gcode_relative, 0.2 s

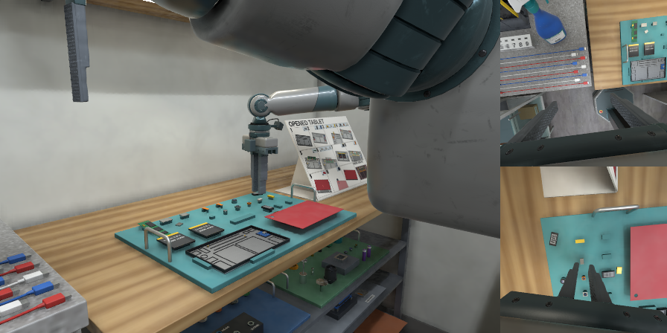R 637 -311 62, 0 1 -100, -96 26 1, 24. L 439 366 350, 0 0 -100, 0 -100 0, 128. Base. Camera -35 497 345, 65 -74 -20, -75 -66 0

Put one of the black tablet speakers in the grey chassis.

T1 G91 G1 X35.7 Y-39.2 Z-7.8 A0.1 B0.2 C-2.8 S23.7
